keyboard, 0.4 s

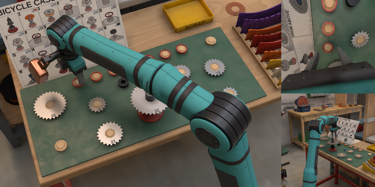R -252 1085 783, 0 100 0, 59 0 -80, 59. Camera 1143, -2 84 54, 100 2 0

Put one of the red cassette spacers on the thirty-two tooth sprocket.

> a1 f15
